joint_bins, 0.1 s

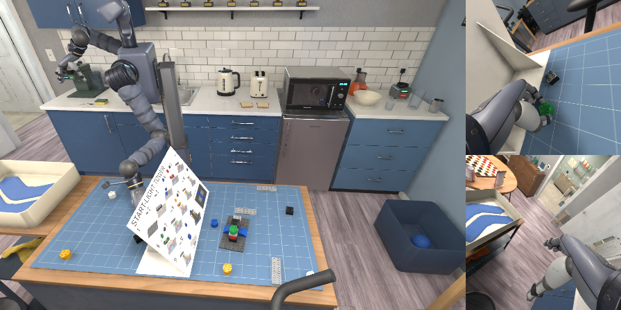R joints 112 16 -79 126 82 -104 107, 373 11 447, 0 0 -100, 100 0 0, 96, tips 15 -12 123, 21 106 124, 4 106 125, -13 107 122, -28 104 102. L joints -22 -1 76 106 -5 -73 47, 12 635 32, 0 0 -100, 44 -90 0, 12, tips 15 -28 124, 15 -68 125, 7 -43 67, -10 -40 59, -21 -40 54. Torso joints 904. Base. Camera -265 1346 819, -12 -81 -57, -99 16 -1

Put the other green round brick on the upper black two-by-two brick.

128 128 128 128 128 128 128 255 128 128 128 128 128 128 128 128 128 128 128 128 128 128 128 127 129 129 132 129 123 127 0 128 128 128 128 128 128 128 128 128 128 128 128 128 128 128 128 128 128 128
